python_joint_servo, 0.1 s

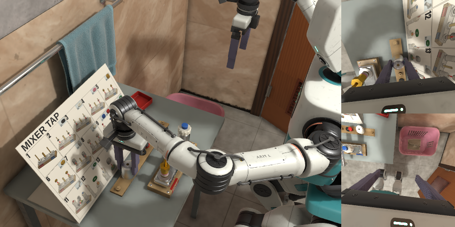R joints 128 25 -91 92 125 -103 71, 389 -86 269, 0 0 -100, 0 -100 0, 128. L joints 98 48 -97 66 95 -91 -69, 563 382 46, 0 0 -100, 100 4 0, 42. Torso joints 195. Camera 167 950 942, 30 -66 -69, -89 -45 4
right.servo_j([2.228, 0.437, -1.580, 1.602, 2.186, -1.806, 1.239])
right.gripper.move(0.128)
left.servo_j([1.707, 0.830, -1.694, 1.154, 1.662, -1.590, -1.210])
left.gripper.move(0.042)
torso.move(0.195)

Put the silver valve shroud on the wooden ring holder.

right.servo_j([2.232, 0.433, -1.578, 1.592, 2.190, -1.814, 1.235])
left.servo_j([1.719, 0.829, -1.713, 1.153, 1.674, -1.583, -1.212])
left.gripper.move(0.032)
torso.move(0.192)
